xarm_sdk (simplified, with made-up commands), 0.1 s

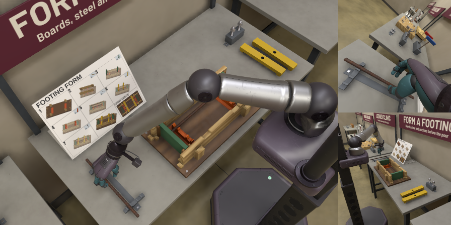R 457 566 911, 0 0 -100, 3 100 0, 32, tips 15 24 124, 24 70 125, 6 70 125, -10 40 66, -22 39 60. Base. Camera -46 713 2154, 38 -35 -85, -69 -72 -1
arm.set_servo_cartesian([456.6, 566.1, 910.6, -179.8, -0.2, 178.5])
arm.set_gripper_position(280)
arm.move_thumb(14.6, 23.6, 124.2)
arm.move_index(23.5, 70.2, 125.0)
arm.move_middle(5.9, 70.3, 125.0)
arm.move_ring(-10.0, 40.2, 65.9)
arm.move_little(-21.6, 39.1, 59.5)
base.move(0.0, 0.0, 0.0)

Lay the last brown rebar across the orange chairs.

arm.set_servo_cartesian([455.8, 574.9, 884.0, -179.5, 0.0, 180.1])
arm.set_gripper_position(281)
arm.move_thumb(14.7, 23.4, 124.2)
arm.move_ring(-10.0, 40.4, 65.7)
arm.move_little(-21.5, 38.6, 59.0)
